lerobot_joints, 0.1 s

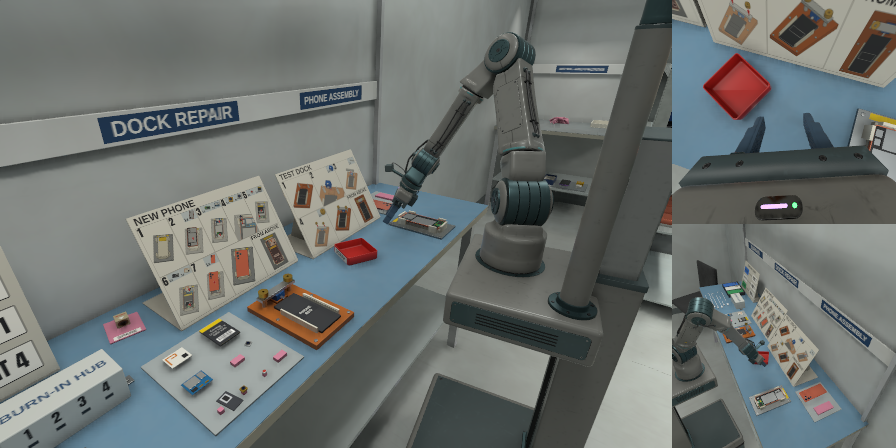R joints 70 30 43 137 -126 -1 -101, 453 -157 109, 47 11 -88, 22 -98 0, 55. Torso joints 533. Camera 47 947 614, 44 -80 -42, -88 -48 -1
{"j1.pos": 69.9, "j2.pos": 29.5, "j3.pos": 43.1, "j4.pos": 136.6, "j5.pos": -125.8, "j6.pos": -1.2, "j7.pos": -100.8, "grip.pos": 50, "t1.pos": 533.0}

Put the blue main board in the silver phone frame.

{"j1.pos": 65.3, "j2.pos": 32.4, "j3.pos": 47.6, "j4.pos": 136.0, "j5.pos": -125.0, "j6.pos": 2.7, "j7.pos": -100.6, "grip.pos": 50, "t1.pos": 533.0}
